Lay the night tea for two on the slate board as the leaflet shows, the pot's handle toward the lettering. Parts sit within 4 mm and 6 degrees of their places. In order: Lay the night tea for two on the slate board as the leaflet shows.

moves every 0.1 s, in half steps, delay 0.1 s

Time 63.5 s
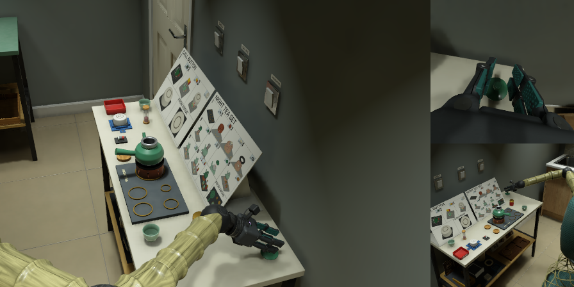C535 R563760494583553518521501402036e456697383

R498512501
hold
hold
R498496501500500500473
R498498501
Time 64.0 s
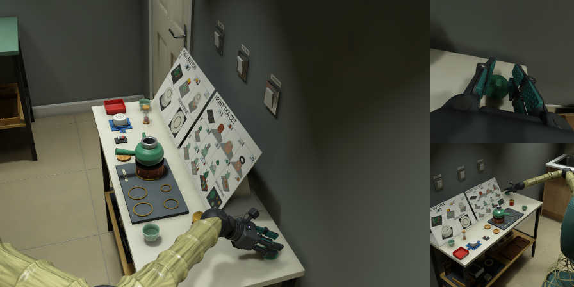C535 R563763494583553518521501402036e456698384

hold
hold
hold
hold
R498486501
R493472504500498500500
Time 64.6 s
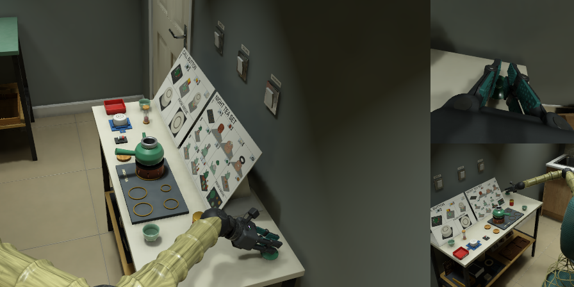C535 R563762494583553518521501402016e456698383

R476454515500496500500
R456444528500494500500
R436446540500492500500
R420456550500490500500
R412464555500488500500
